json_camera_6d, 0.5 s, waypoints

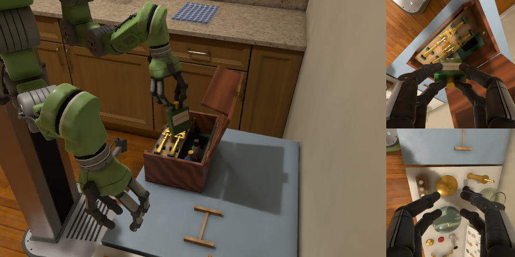R -137 178 651, 22 81 55, 94 -3 -33, 35, tips 18 -25 147, 18 25 147, -18 25 147, -18 -25 147. L -63 -85 1009, 19 85 49, 82 -41 40, 28, tips 18 22 147, 18 -22 146, -18 -14 148, -18 15 149. Base. Camera 1570, 3 -79 -61
{"right": {"position": [-0.137, 0.178, 0.651], "rotation": [0.247, -0.590, 0.769, 0.944, -0.034, -0.329], "gripper": 0.035, "thumb": [0.018, -0.025, 0.147], "index": [0.018, 0.025, 0.147], "middle": [-0.018, 0.025, 0.147], "ring": [-0.018, -0.025, 0.147]}, "left": {"position": [-0.063, -0.085, 1.009], "rotation": [-0.539, -0.325, 0.777, 0.820, -0.412, 0.397], "gripper": 0.028, "thumb": [0.018, 0.022, 0.147], "index": [0.018, -0.022, 0.146], "middle": [-0.018, -0.014, 0.148], "ring": [-0.018, 0.015, 0.149]}, "base": [0.000, 0.000, 0.000]}

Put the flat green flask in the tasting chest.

{"right": {"position": [-0.136, 0.179, 0.650], "rotation": [0.253, -0.590, 0.767, 0.942, -0.030, -0.333], "gripper": 0.035, "thumb": [0.018, -0.025, 0.147], "index": [0.018, 0.025, 0.147], "middle": [-0.018, 0.025, 0.147], "ring": [-0.018, -0.025, 0.147]}, "left": {"position": [-0.019, -0.095, 1.069], "rotation": [-0.800, -0.227, 0.555, 0.577, -0.543, 0.610], "gripper": 0.028, "thumb": [0.018, 0.022, 0.147], "index": [0.018, -0.022, 0.146], "middle": [-0.018, 0.001, 0.142], "ring": [-0.018, -0.001, 0.143]}, "base": [0.000, 0.000, 0.001]}
